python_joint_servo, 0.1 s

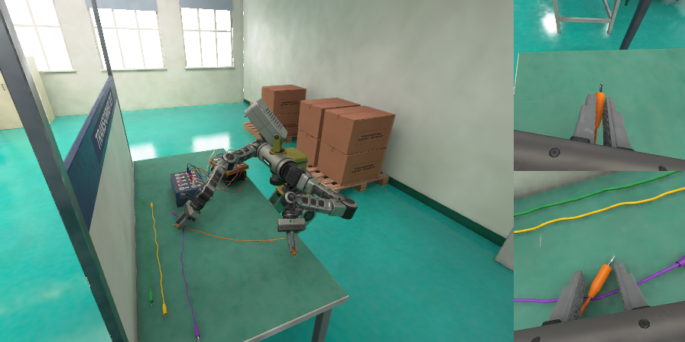R joints 91 -22 -116 32 69 -55 -108, 657 115 18, 72 -2 -70, -2 -100 1, 38. L joints 114 117 -101 135 38 -99 -102, 271 574 111, 27 72 -64, 94 -35 0, 10. Torso joints 270. Base. Camera 734 1214 858, -37 -81 -46, -91 41 2
right.servo_j([1.596, -0.391, -2.025, 0.566, 1.203, -0.964, -1.884])
right.gripper.move(0.038)
left.servo_j([1.989, 2.034, -1.768, 2.354, 0.672, -1.722, -1.784])
left.gripper.move(0.010)
torso.move(0.270)
base.move(0.000, 0.000, 0.000)

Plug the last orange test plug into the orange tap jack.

right.servo_j([1.582, -0.397, -2.027, 0.551, 1.197, -0.957, -1.887])
left.servo_j([1.988, 2.031, -1.771, 2.352, 0.671, -1.721, -1.781])
left.gripper.move(0.000)
